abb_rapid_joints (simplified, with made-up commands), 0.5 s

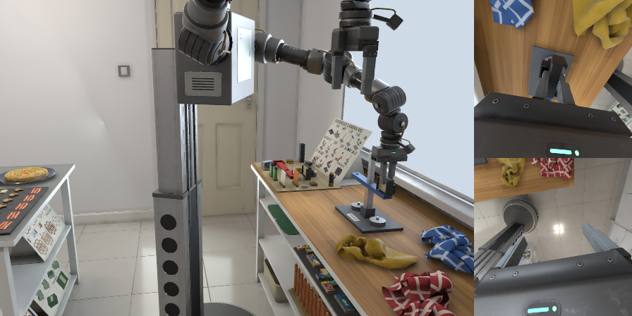R joints -28 138 27 110 -64 34 113, 460 -421 558, 0 0 -100, 48 -88 0, 110. L joints 81 -6 -126 40 -59 19 -102, 629 83 195, 0 0 -100, -92 -40 0, 17. Torso joints 930. Base. Camera 420 -1325 629, -22 94 -26, 97 23 0
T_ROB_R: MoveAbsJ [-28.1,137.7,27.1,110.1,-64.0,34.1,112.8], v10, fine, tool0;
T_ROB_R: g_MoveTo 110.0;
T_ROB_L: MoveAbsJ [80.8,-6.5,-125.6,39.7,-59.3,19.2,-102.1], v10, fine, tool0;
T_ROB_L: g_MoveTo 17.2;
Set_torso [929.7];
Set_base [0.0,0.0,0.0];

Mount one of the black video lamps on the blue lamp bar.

T_ROB_L: MoveAbsJ [80.9,-6.4,-125.5,40.0,-59.3,19.0,-102.1], v10, fine, tool0;
T_ROB_L: g_MoveTo 32.2;
